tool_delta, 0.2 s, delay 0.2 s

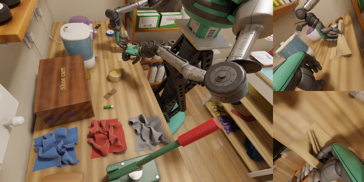R -3 547 861, 80 54 27, -52 84 -15, 17, tips 16 33 123, 21 64 125, 4 65 124, -13 64 122, -28 62 109. L 19 512 641, -18 97 16, 72 24 -65, 24, tips 15 -27 125, 21 -67 126, 4 -67 125, -13 -67 122, -27 -69 109. Base. Camera 614, 7 78 63, 100 -10 0

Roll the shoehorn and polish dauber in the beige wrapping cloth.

R500500507466501500485t500512496i500492498m500498499r500497499l500501500 L500500500500500500499t500500500i501500499m500500500r500500500l500500500 B500500500
